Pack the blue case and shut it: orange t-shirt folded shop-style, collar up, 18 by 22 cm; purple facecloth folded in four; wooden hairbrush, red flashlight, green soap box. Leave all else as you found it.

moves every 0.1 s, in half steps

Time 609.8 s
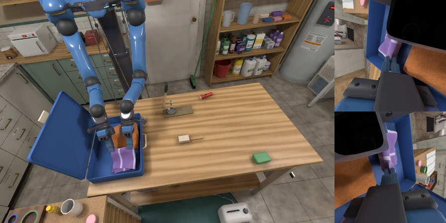C549 R410691349522576438504436423004e364655457 L435691353499576435487564576007e443657469

R498520513507500501500 L498520513505500502500
R498520513507500501500 L498520513507502501500
R498520513505500502500 L499520514507502501500
R498520513505498502500 L500518512507500501500
R499518510507498501500 L499518510
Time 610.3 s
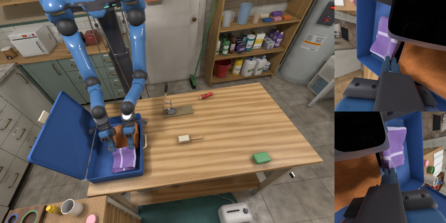C549 R410697353522579443506441420004e363656459 L434697356498580440487560579007e443658470

R498518505 L498518505504500500500
R499518503503500501500 L499520503
R500520500503500501500 L501518497503500501500
R501518497503500501500 L502518499503500501500
R500510500 L500510500503500501500
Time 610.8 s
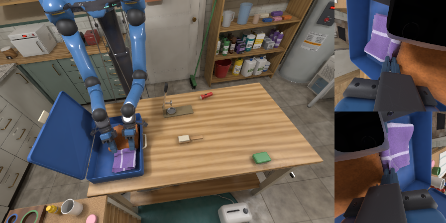C549 R410702353521581445506443418004e364656458 L434702356498581442487558581006e443657470

hold
hold
hold
R501500497502500499510 L501498497500500500504
R502498495502500499511 L503498496500500500509
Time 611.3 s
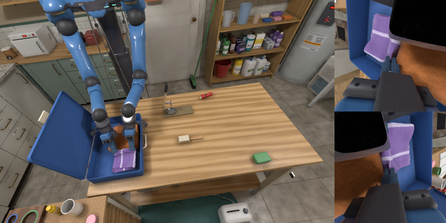C549 R410702353522581445506443418004e364656458 L434702356498581442486558581006e443657470

L502498495
R500498496500500500511 L500496496502500499513
R500496496 L500494496
R500494496
L501498497
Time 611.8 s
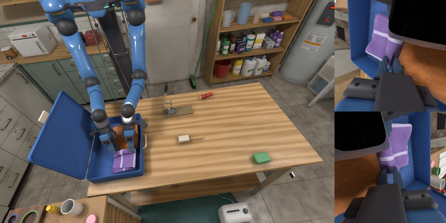C549 R410701351522581445506443418020e364655456 L434701355498582442487557581019e443656468

hold
hold
hold
R501494506 L499494507
R500490512 L498488513498500501500
R499488514 L497486515
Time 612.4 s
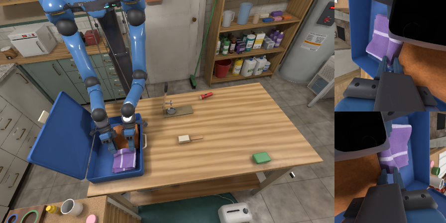C549 R410700352522581445506443418020e364655457 L434700356498581442487557581019e443657469

R499486514 L499486514
R499486514 L499486514
R497486515 L497486515
R497484515 L497484515
R497484515 L500484516
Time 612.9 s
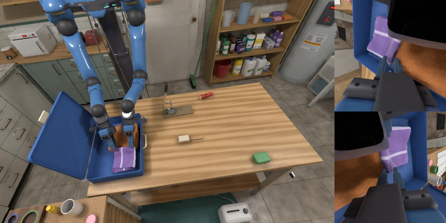C549 R409696357522581445506443418020e363658461 L434696360498581442486558581019e443659473

R499480514 L499480514
R499474514500500500503 L499474514500500500503
R498468513 L500468512
R497464511500500500504 L500464512500500500504
R497458511 L500458512
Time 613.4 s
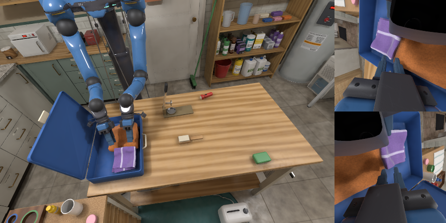C549 R409688360522581445505443418024e362659463 L434688364498581441486558580023e443660475

R496456509 L501458511
R498472505 L500472504
hold
L500498500
hold
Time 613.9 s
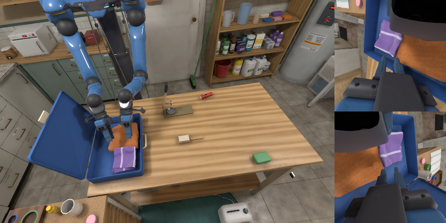C549 R408682361522581445505443418024e362659462 L434682365498581441486558581023e443660475

hold
hold
R498494501 L505496488501510490506
R498490501500500500503 L510492476500520479512
R499490498 L514490472498524476500
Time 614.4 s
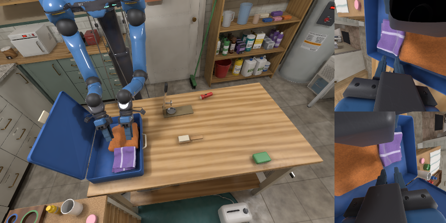C549 R408681362522581445505443418024e362659462 L435681361500581442500558581023e443658472

R499490498500500500504 L514490472498524476517
R499490498 L512488473498524476500
R498490501500500500506 L513488474500524475509
R498488501 L512488473500522475500
R499488498 L512490473498522476506
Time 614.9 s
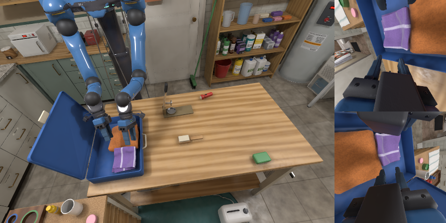C549 R408678361522581445505443418030e362658461 L439678353505580440532555577052e443654466

R499490498 L512490473498524476500
R498490501 L512488473498524476505
R498490501 L512488473498524476500
R500490500500500500504 L512490473498522476506
R499488498 L512488473498522476500
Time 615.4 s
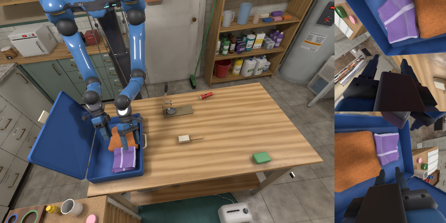C549 R407676361522581445506443418030e363658461 L442676346510577437561545565064e443649460

R497488499500500500505 L510488474500524475506
R498490501 L512488473500524475500
R498492501 L512488473498522476505
R500490500 L511488471499522478500
R500488500500500500503 L509488472499524478506
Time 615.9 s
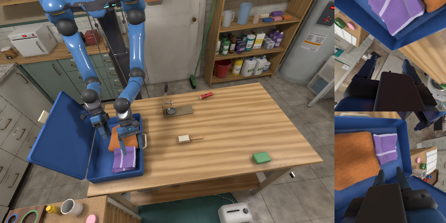C549 R407673361522581445505443418038e363657460 L446673337513574434583528549080e443644455

R498490501 L512488473498524476500
R497490499 L512490473498524476505
R497490499 L512488473498522476500
R499490498 L512488473498522476506
R500490500 L510488474498524476500
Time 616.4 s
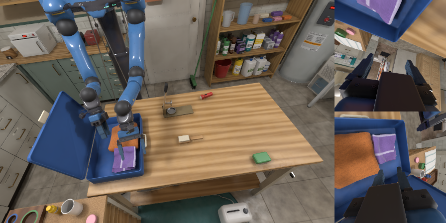C549 R407671361522581445506443418038e363656459 L449670330515570430596508528092e444639450

R498490501500500500503 L509488474499522478500
L506492485499512487500
R500496500 L503496496500504496500
R500498500
hold
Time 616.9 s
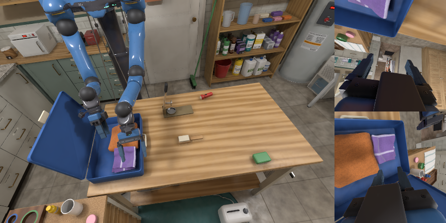C549 R407669361522581445506443418041e363656458 L450669327515568429598499520092e445636448

L498500501
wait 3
R501496502 L500496500
R501486502e500486500 L500486500e500486500
R500472500e500472500 L500470500e500472500
R500458500e500462500 L501458502e500464500
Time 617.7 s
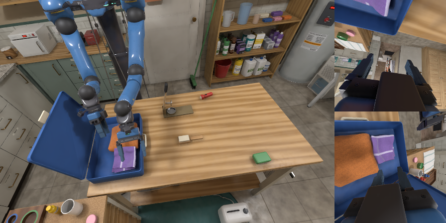C549 R407666360522581445506443418041e363653458 L450665326515568429598499520092e445633448

R498450501e501458497 L499450503e500462500
R498450501e501458497 L499450503e500460500
R500458500e500460500 L500456500e500460500
R500462500e500462500 L500462500e500460500
R501464502e499462503 L500464500e500462500
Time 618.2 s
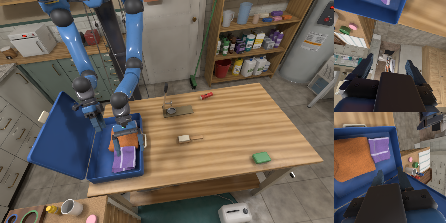C549 R406655360522581445506443418041e364642458 L450654327515568429598499520092e445622448

R501460502e501462502 L500462500e500460500
R500460500e500460500 L500462500e500460500
R500460500e500460500 L500458500e500460500
R498462501e498462501 L501460502e501462502
R498462501e499462503 L501462502e501462502
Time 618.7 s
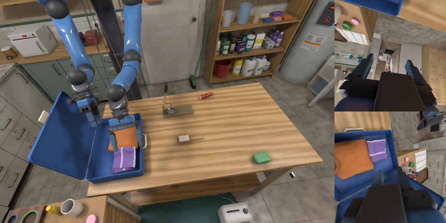C549 R407643361522581445506443418041e364631458 L450642327515568429598499520092e445611448

R500464500e499462503 L500466500e501462502
R501472502e497464504 L498472501e500462500
R501486502e498478505 L498484501e501476502
hold
R500498500
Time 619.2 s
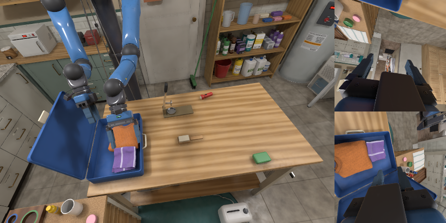C549 R407637361522581445506443418041e363624459 L450636327515569429598500520092e445603448

hold
hold
hold
B500502500
B500506500
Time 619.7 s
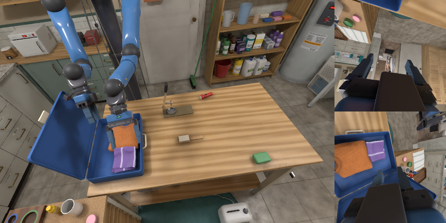C549 R407637361522581445506443418041e364624458 L450636327515569429598499520092e445604448

B500512500
B501518500
B501524499
R507500501 B501529499
B501534500
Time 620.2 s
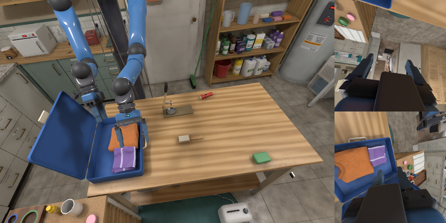C549 R417637362522581445505443418041e374624460 L460636328515569429598499520092e456603449

B502539500
B502543499
L503498501 B502548499
B502552499
B502555499
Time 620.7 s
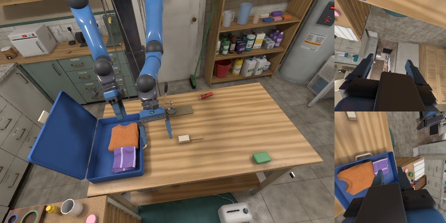C549 R441637364522581445505443418041e399624462 L485636330515569429598499519092e480603452

B502558499
B502561499
B503563498
B503564498
B503565499
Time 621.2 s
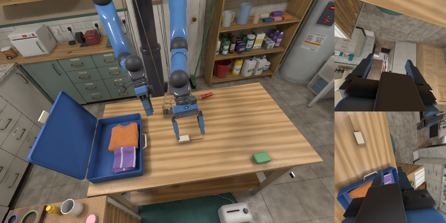C549 R475637367521581445505443418041e433624465 L518636333514568429598499519092e514603454

B502565499
B502566499
B503565499
B503564499
B502562498
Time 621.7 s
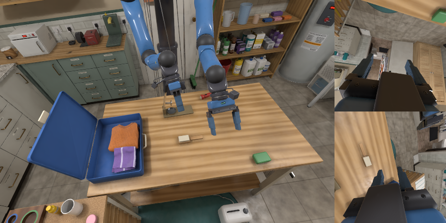C549 R511637370521581445504443418041e469624469 L554636336514568428598500518092e550603457

B502560499
B503557499
B502554499
B502550499
B502547499
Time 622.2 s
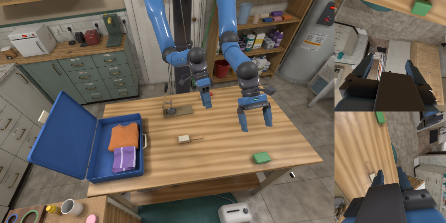C549 R541637373521581445504443418041e499624472 L584636338513569428598500518092e581603460

B502542499
B501538499
B501532500
B501527500
B501521499
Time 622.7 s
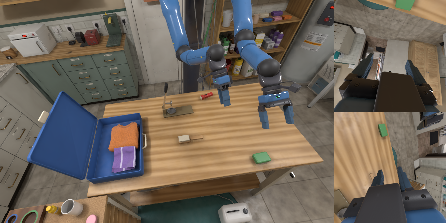C549 R561637375520581445504443418041e519624473 L604636340513569428598500518092e600603461

B501516499
B500510500
hold
hold
hold
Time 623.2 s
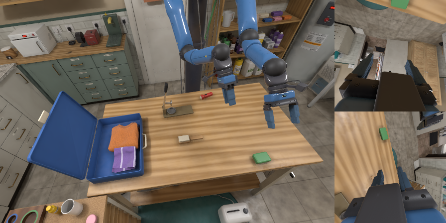C549 R565637375520581445504443418041e524624474 L608636340513569428598500518092e605603462

hold
hold
hold
R481504499509502508500 L504504500
R456510500517502518500 L503506498
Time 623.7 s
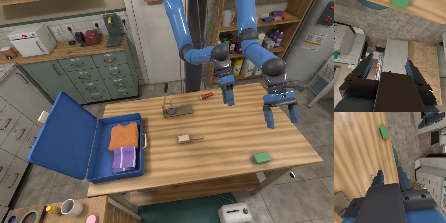C549 R563637375518583447505445416041e524623473 L608637340513569428598500518092e605603462

R447512500519502521500 L503508496
R449512499521504520500 L503508496
R449512499521504520500 L504508495
R449510499521504520500 L505510497
R452510500520504523500 L506510499
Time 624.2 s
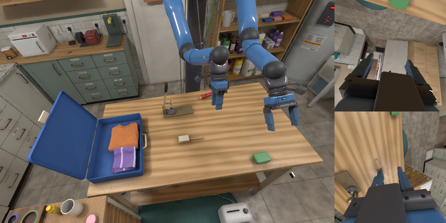C549 R549641374499593464511464407041e524617465 L609639339513569428598499518092e605602461

R452510500520502523500 L505508497498502501500
R450510501521502520500 L505508497
R450508501521504520500 L505508497
R450508501519504521500 L503506496
R449508499519504521500 L503508498
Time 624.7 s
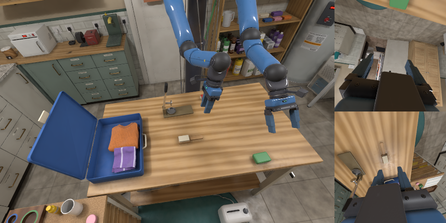C549 R535644374479596483514486402041e524610457 L610642338512568428599500517092e606601460

R449508499521504520500 L505508497
R454506500518502520500 L505508497
R472504500511502512500
hold
hold
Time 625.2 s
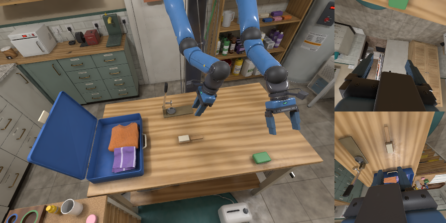C549 R525646374466594496512501401041e523603452 L611643337512568428599500517092e607601460

hold
R501498502
hold
R501498502
hold
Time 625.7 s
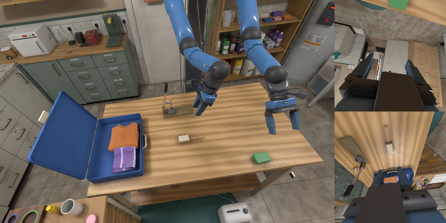C549 R526645374466594496512500401041e523604452 L611643337512568428599500517092e607601460

L498498501
L498498501
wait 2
R500504500 L500504500
R500514500e500516500 L500514500e502514499
R500526500e500530500 L500524500e500528500
